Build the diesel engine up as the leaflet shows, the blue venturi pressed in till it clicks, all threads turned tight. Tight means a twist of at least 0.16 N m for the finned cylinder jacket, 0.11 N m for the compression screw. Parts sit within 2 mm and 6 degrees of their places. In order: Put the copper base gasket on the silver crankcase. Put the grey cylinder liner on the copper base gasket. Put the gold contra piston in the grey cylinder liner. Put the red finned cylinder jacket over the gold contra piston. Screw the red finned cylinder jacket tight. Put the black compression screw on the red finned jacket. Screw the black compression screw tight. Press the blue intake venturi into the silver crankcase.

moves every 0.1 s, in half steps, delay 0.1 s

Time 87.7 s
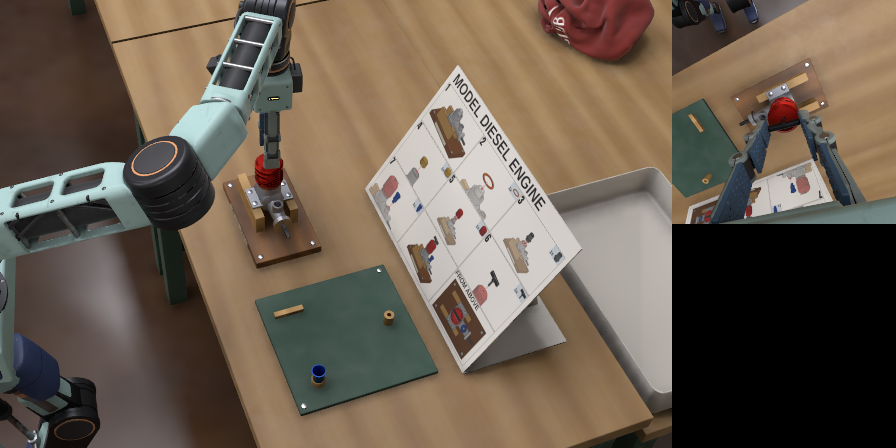C551 R487803542500600500503500600043e458735459

R500500500500610500500
R501500502500608500500
R501500502500606500500e489478507
R501500502500606500500
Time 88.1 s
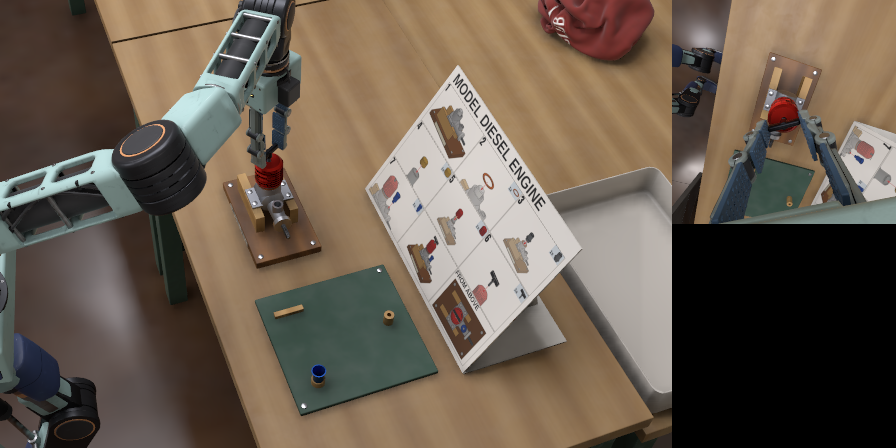C551 R487803541500600500575500566043e455729460

R501500502500608500500
R501500502500610500500
R501500502500608500500
R501500502500610500500
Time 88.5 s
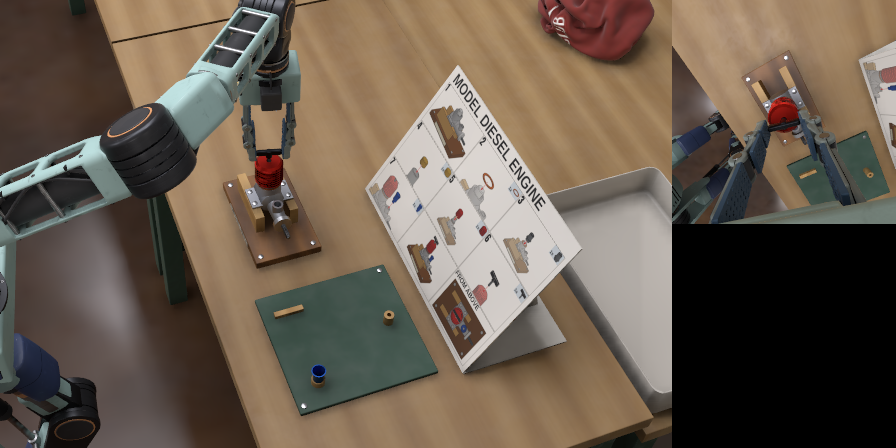C551 R487803541501600500600499491043e452722462

R501500502500608500500e487476512
R501500502500608500500
R501500502500606500500
R501500502500608500500
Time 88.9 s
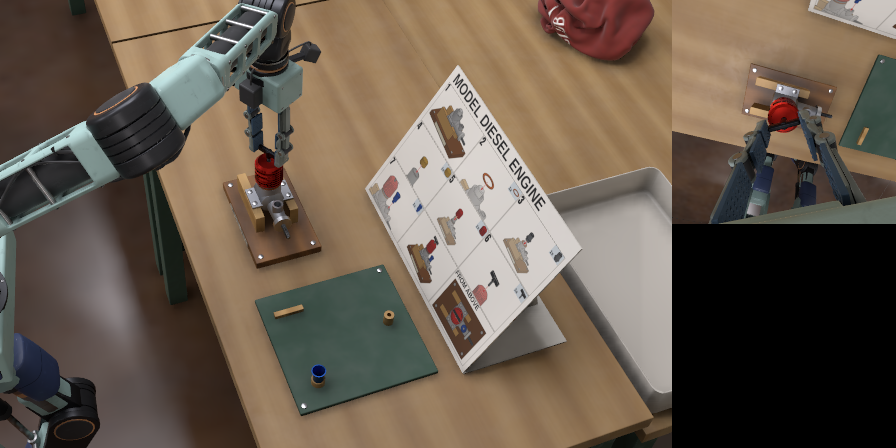C551 R487803541501600499562499421043e448717465

R501500502500606500500
R501500502500610500500
R501500502500610500500
R501500502500606500500
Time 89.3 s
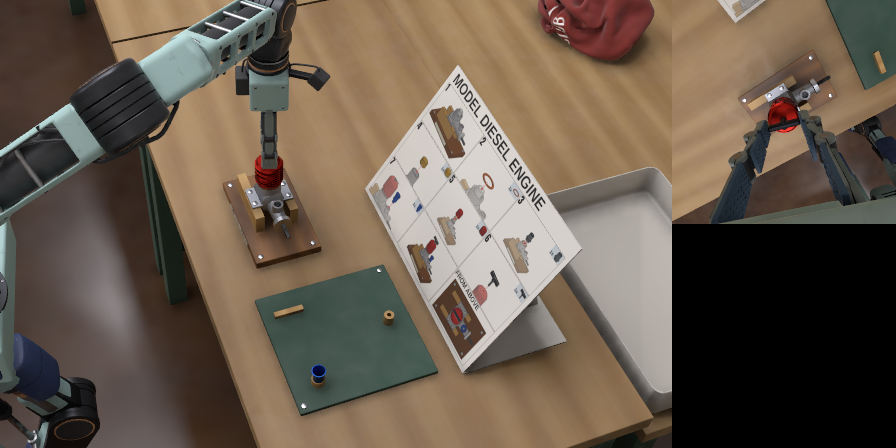C551 R487803541500600499486499401043e444711469

R501500502500610500500
R501500502500608500500
R501500502499610498500
R501500502499608498500e482484517
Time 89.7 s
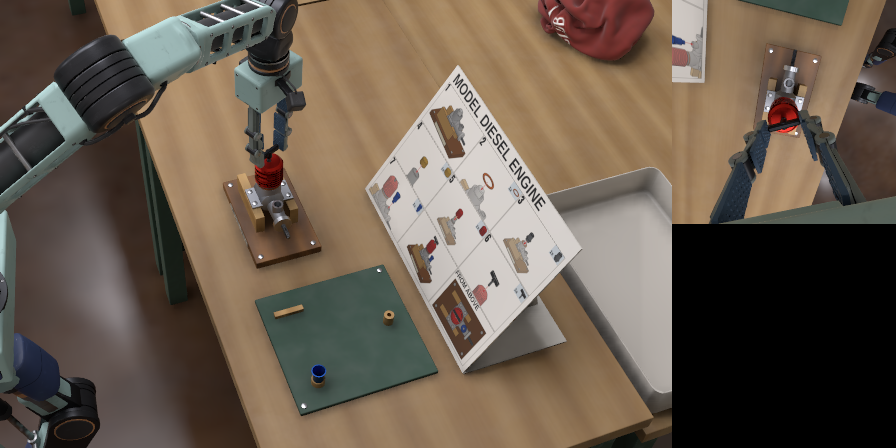C551 R487803541500600499424500435043e440708473

R501500502500606500500
R501500502502608499500
R501500502499604498500
R501500502499588498500
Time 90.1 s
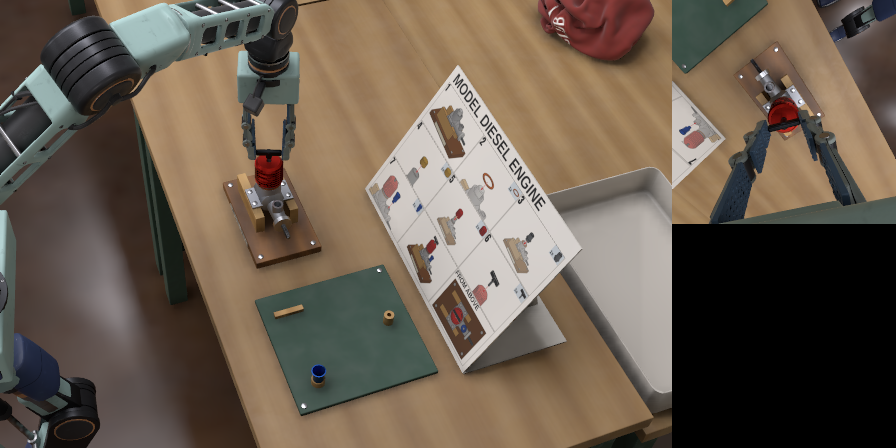C551 R488803541500600500402500519043e435704479

R501500502499570498500
R501500502499538498500
R501500502499512498500
hold
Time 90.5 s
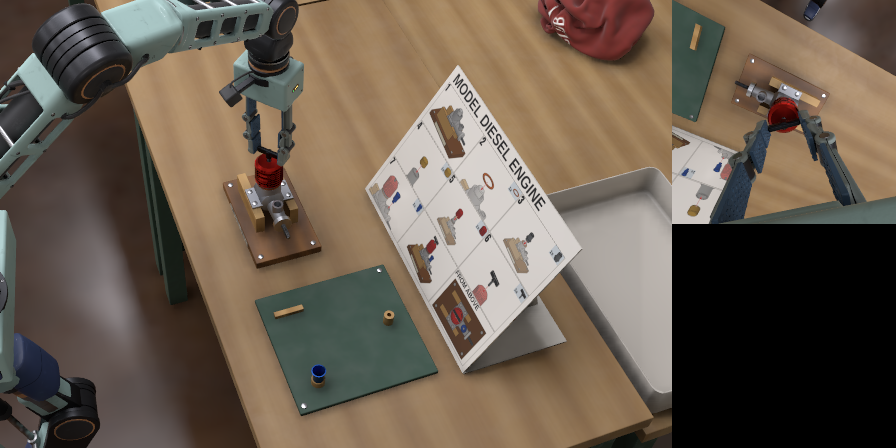C551 R488803541500600500414500550043e433702481

hold
R501500502500500500512
hold
R498502501499498498500
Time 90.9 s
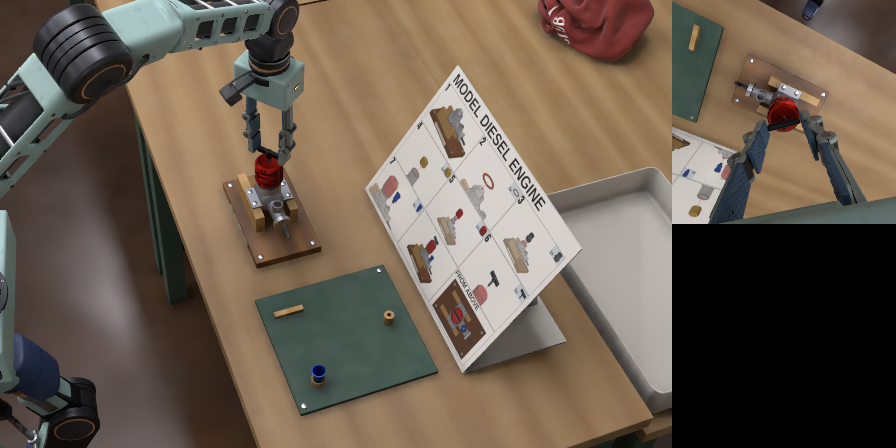C551 R488803542500600500414500551054e434703481

hold
R499500498500480500500
R502500499500448500500
R502500499500418500500
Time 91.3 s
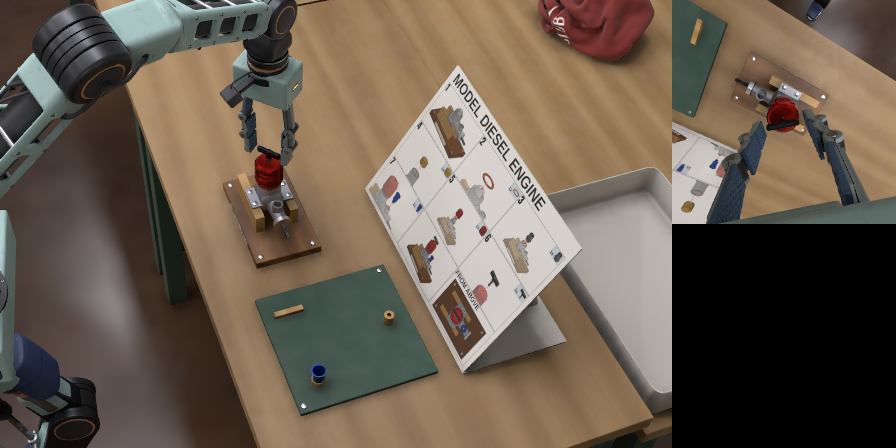C551 R487803542500600500408500540055e433702480

R499500498500402500500
R500500500500394500500
R500500500500392500500
R500500500498392501500
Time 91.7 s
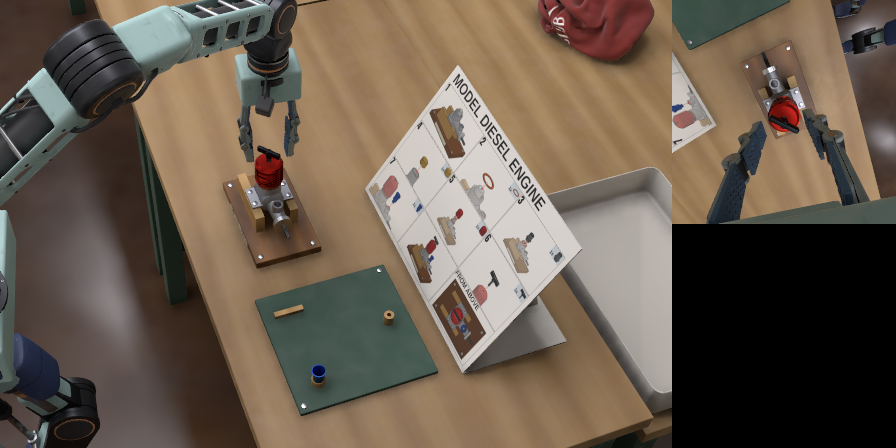C551 R487803542500600500409500459055e438706475

R500500500500392500500
R500500500500390500500e524524473
R501500498500392500500
R502500499500392500500
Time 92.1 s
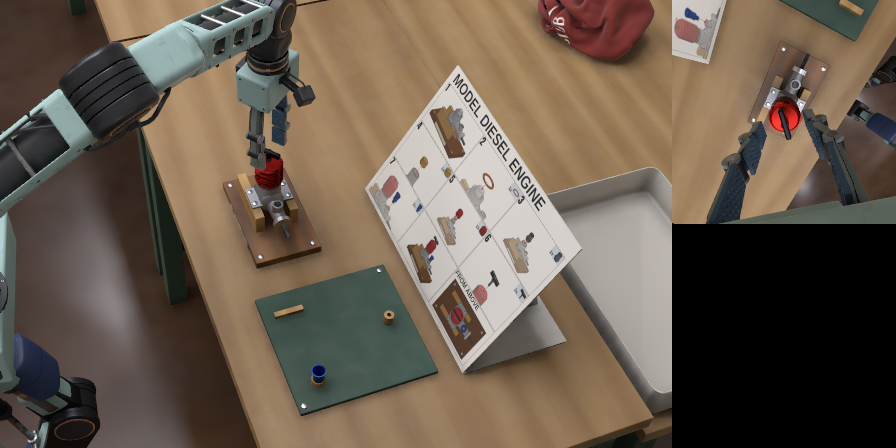C551 R487803542501600500458500409055e442709471

R500500500500392500500
R500500500500392500500
R500502500500390500500
R500502500500390500500
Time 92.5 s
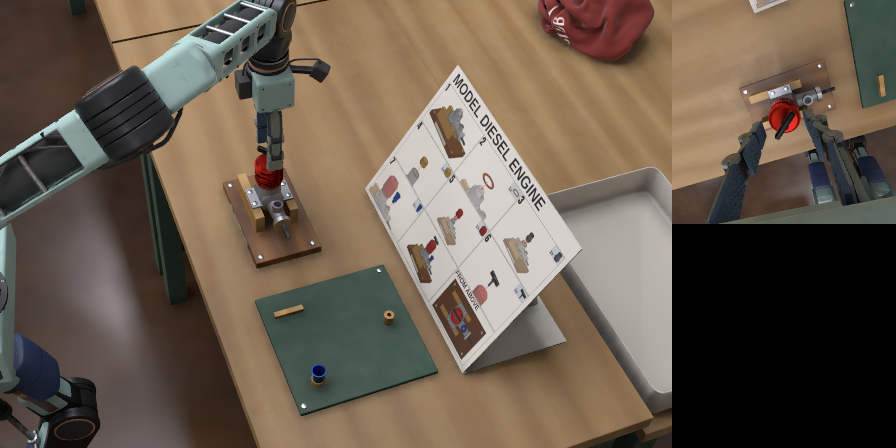C551 R488803542501600500547499412055e447715466

R500500500500392500500
R500500500500394500500
R500500500500390500500
R500500500500392500500e521534486
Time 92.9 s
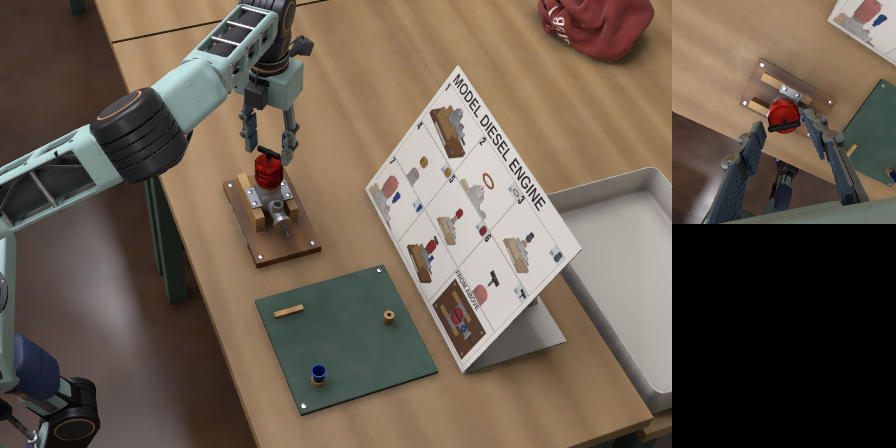C551 R488803542501600500596499474055e451721463

R500500500500392500500
R500502500500392500500
R499502498498390501500
R499500498498394501500
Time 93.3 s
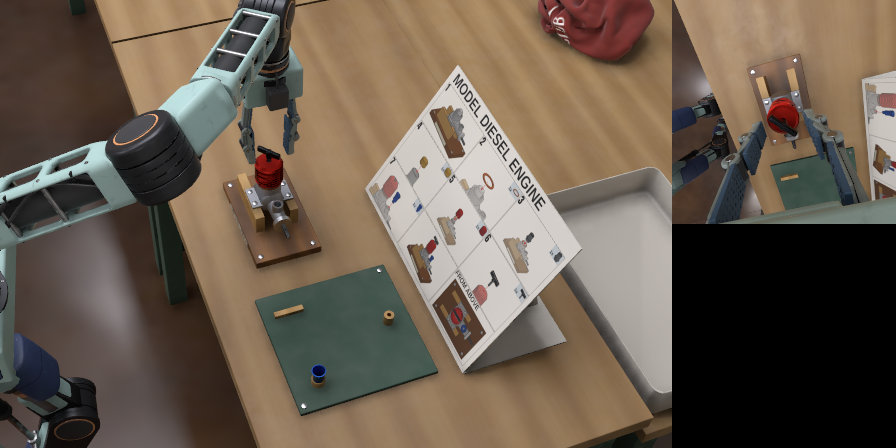C551 R487803541501600499586500552055e455728461

R501500502500390500500
R500500500500392500500e514532492
R500500500500390500500
R500502500500392500500
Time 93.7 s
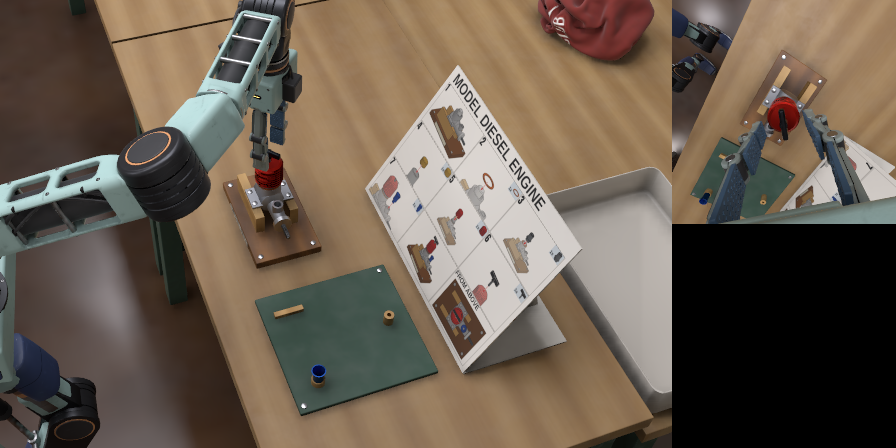C551 R488803542501600500520500598055e457734459

R500502500500390500500
R500500500500392500500
R500500500498394501500
R500500500498400501500e509526502
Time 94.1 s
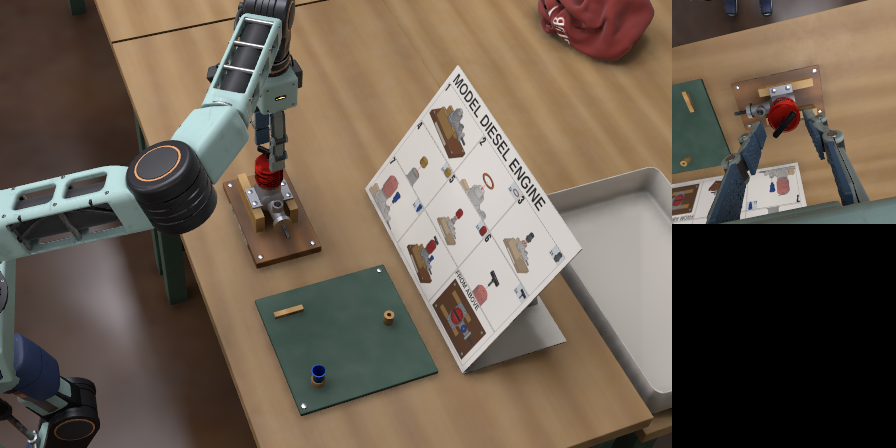C551 R488803542501600500442500582055e459738459

R500502500500418500500
R500500500500446500477
R500500500500476500500
hold
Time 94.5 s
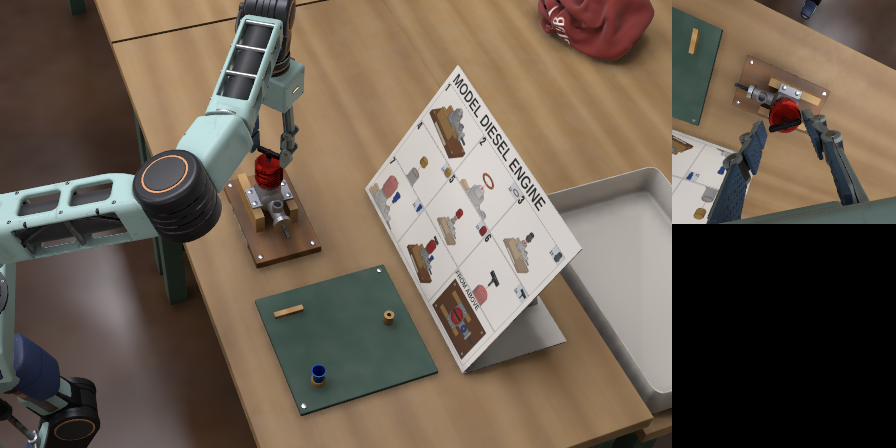C551 R487803542500600500414500550043e460742459

R502500499
hold
hold
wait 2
R500500500500534500500
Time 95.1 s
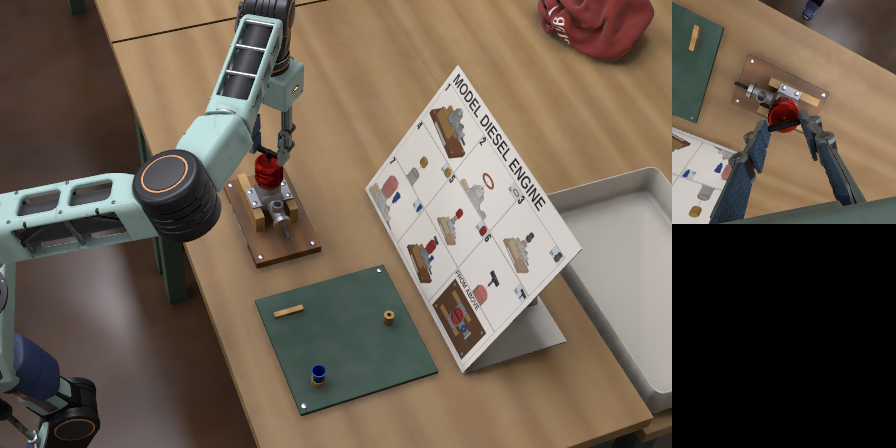C551 R487803542500600500413500550043e460742459

R500500500500572500500
R502500499500592500500
R502500499500604500500e494482502
R500500500500608500500
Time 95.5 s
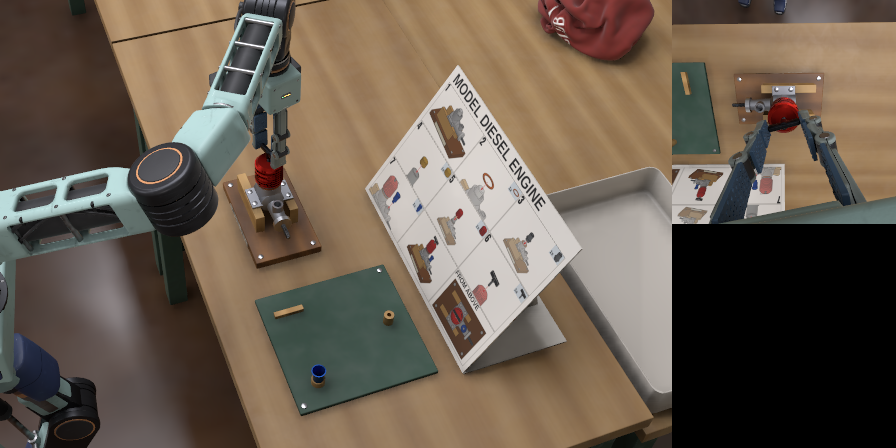C551 R487803542500600500451500587043e459738459

R500500500500610500500
R500500500500608500500
R500500500500608500500e491478504
R501500502500610500500
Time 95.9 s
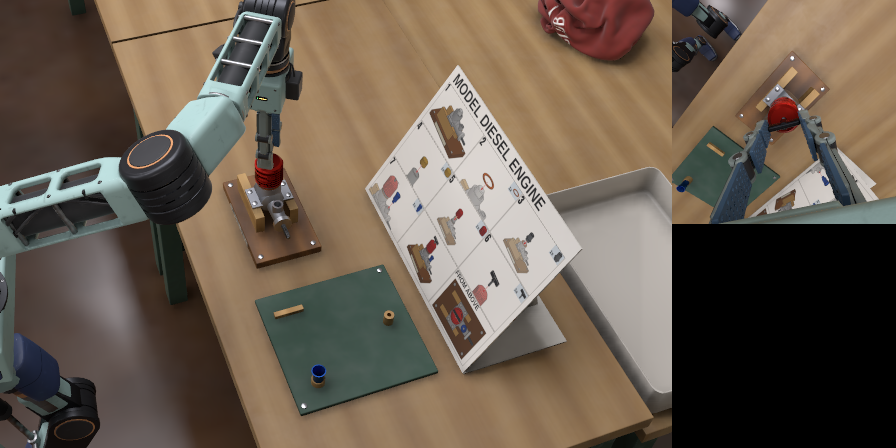C551 R487803542500600500540500592043e457732459

R501500502500610500500
R501500502500610500500
R501500502500608500500
R501500502500608500500
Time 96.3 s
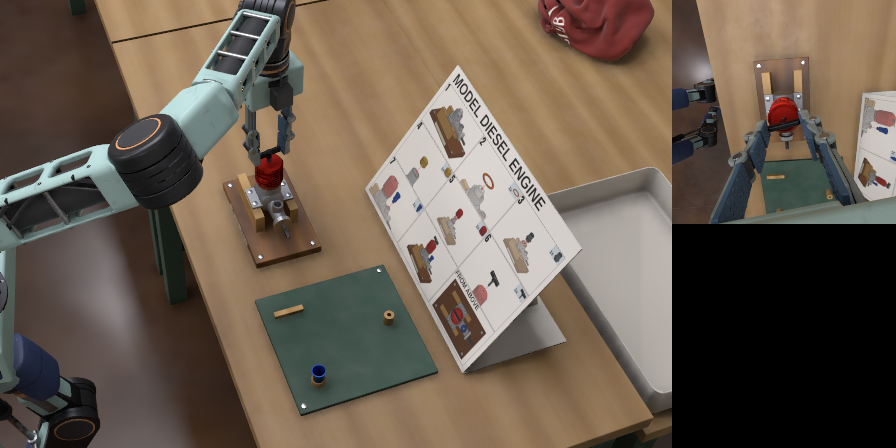C551 R487803541500600500594500533043e454726461

R501500502500608500500e488476509
R501500502500610500500
R501500502500608500500
R501500502500610500500
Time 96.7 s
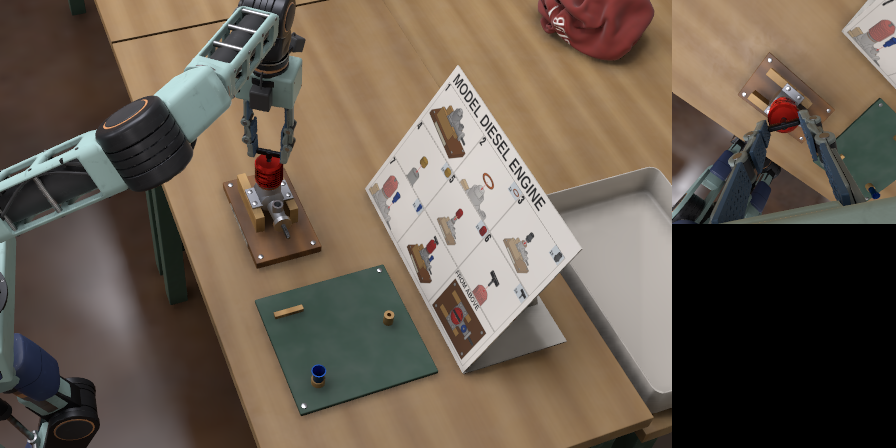C551 R487803541500600500589499455043e450720463

R501500502500610500500
R501500502500610500500
R501500502500610500500
R501500502500608500500
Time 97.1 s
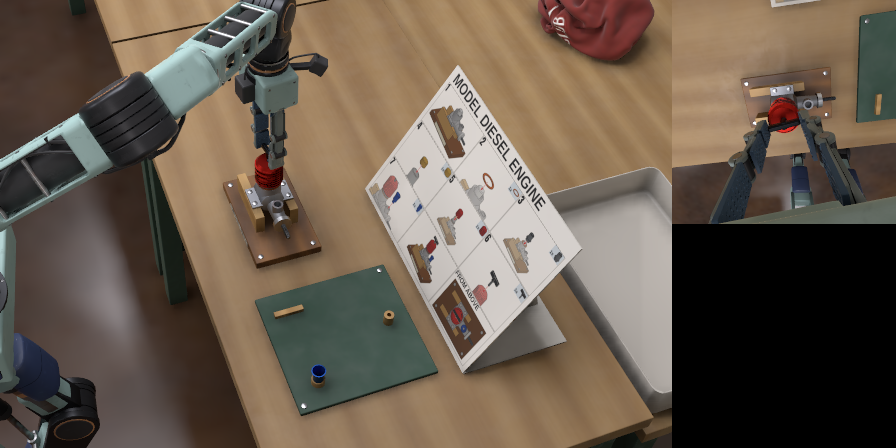C551 R487803541500600499527499404043e446714467

R501500502500610500500e484480517
R501500502500608500500
R501500502500608500500
R501500502500608500500
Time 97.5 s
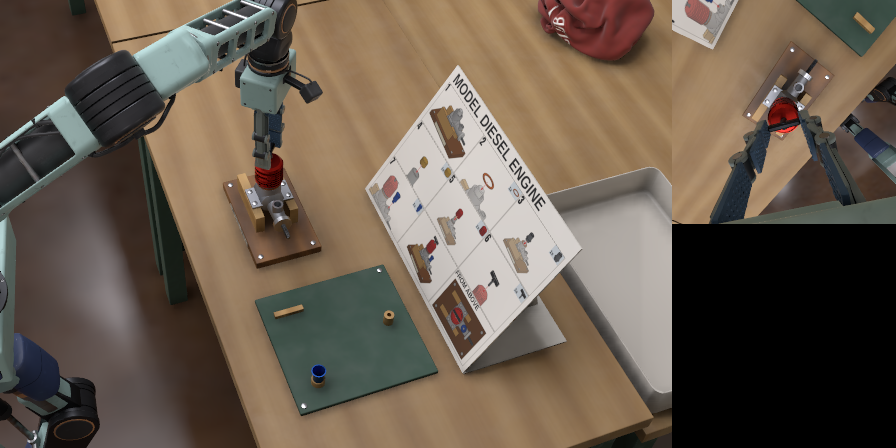C551 R487803541500600499448500415043e442709471

R501500502499606498500
R501500502499608498500
R501500502500608500500
R501500502500608500500
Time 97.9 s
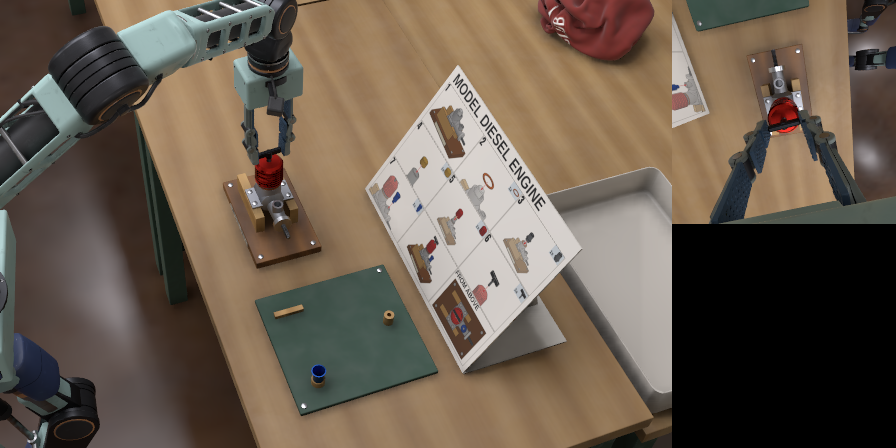C551 R487803541500600499402500478043e438705476

R501500502499608498500
R501500502499590498500
R501500502500568500500
R501500502500538500500
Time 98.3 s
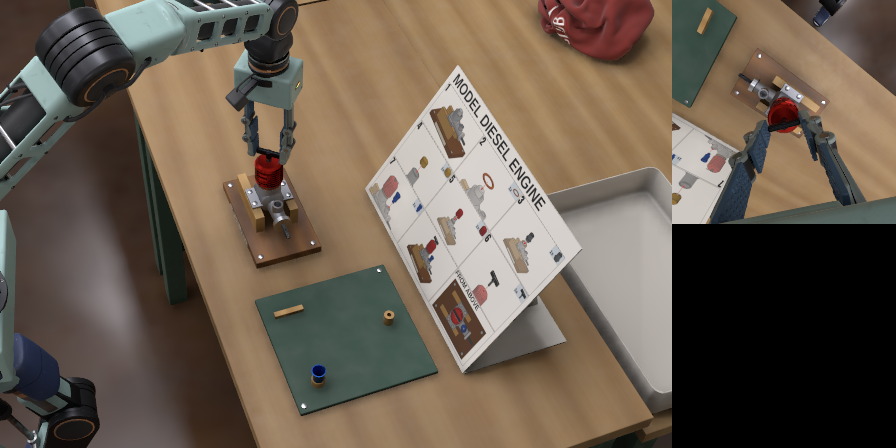C551 R488803541500600500411500545043e434703480

hold
hold
R501500502499498498512
hold
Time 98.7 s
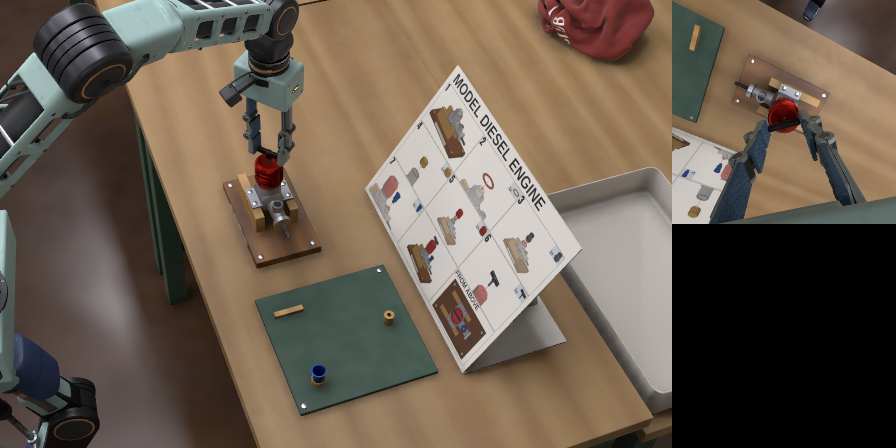C551 R488803541500600499414500550043e434702481

hold
hold
hold
hold
hold
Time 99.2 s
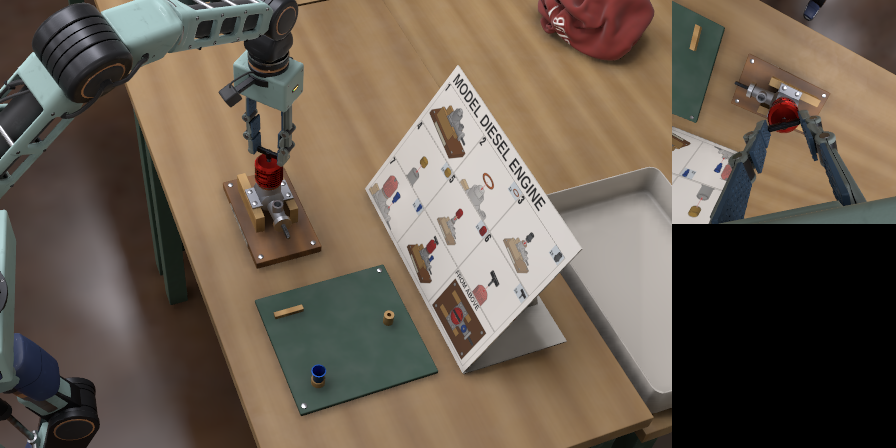C551 R488803542500600500413501550049e433702481

hold
R498500499500494500500
R500500500500466500500
R500500500500434500500
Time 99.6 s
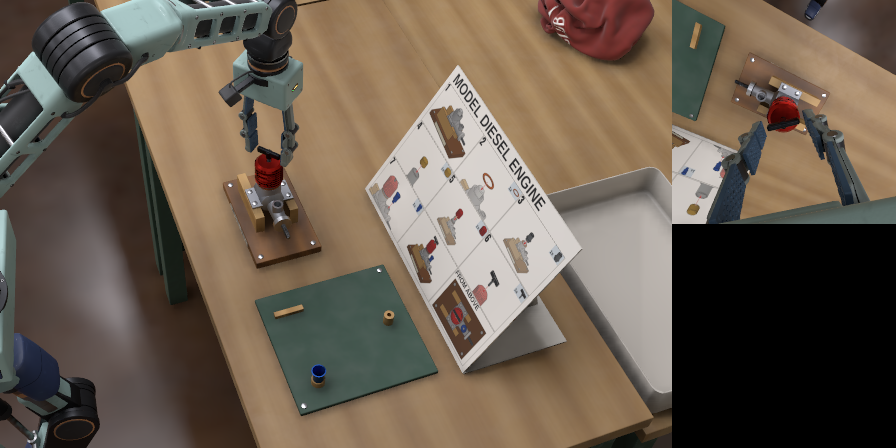C551 R487803542501600499411501545055e434702480

R500502500501414502500e521516476
R499502498500404500500
R502500499500404500500
R500500500500402500500
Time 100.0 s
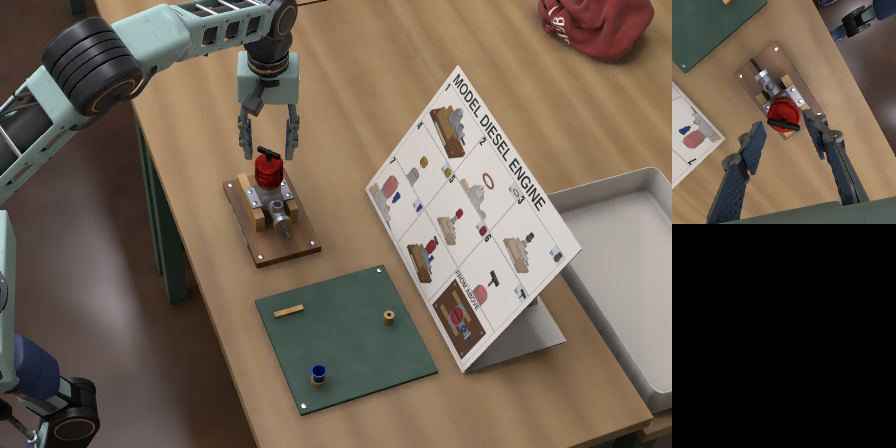C551 R488803542501600500402501481055e438705475

R500500500500404500500
R500500500500402500500
R500500500500402500500
R500500500500402500500
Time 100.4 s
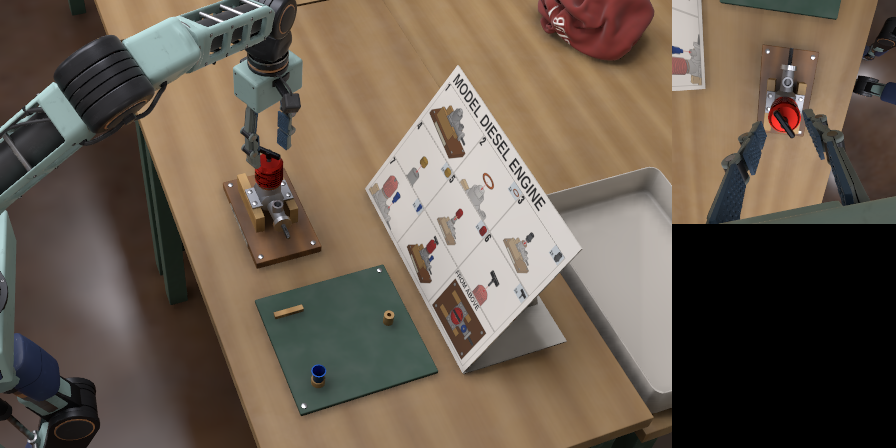C551 R487803542501600500432500427055e441708472

R501500498500402500500
R500500500500402500500
R500500500500402500500e522526482
R500500500500404500500
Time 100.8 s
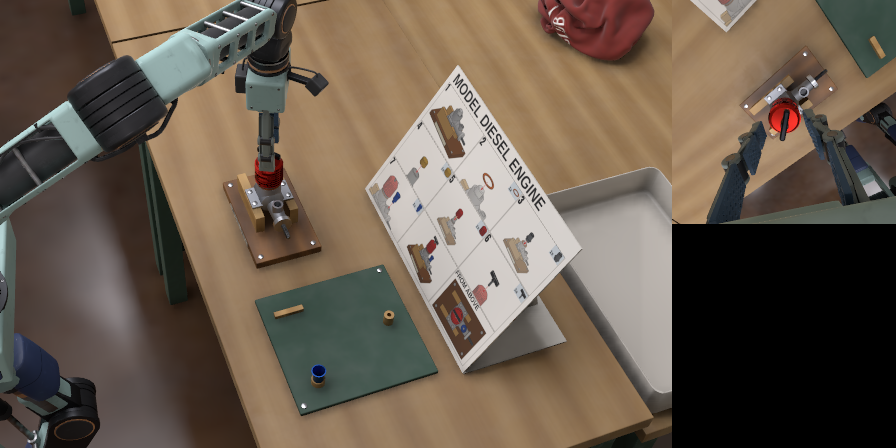C551 R487803542500600500509500400055e446714467

R500500500500402500500
R500500500500404500500
R500502500500416500500
R500502500500432500477
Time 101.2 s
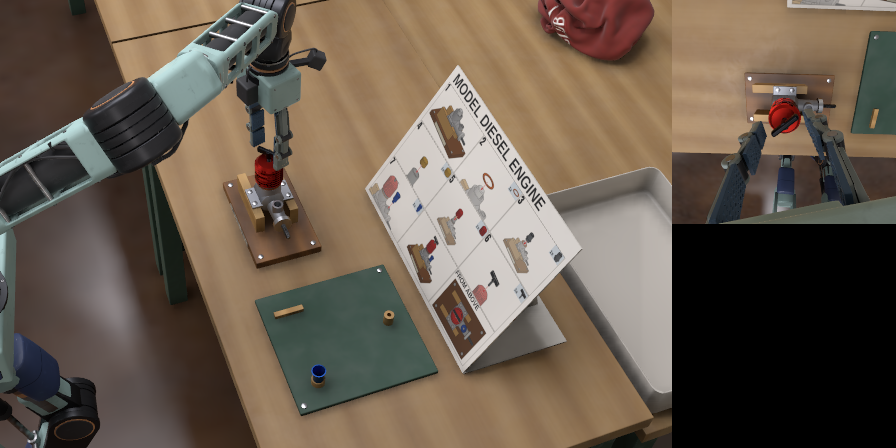C551 R487803542500600500566500425055e449717465

R500500500500460500500
R500500500500486500500
hold
hold
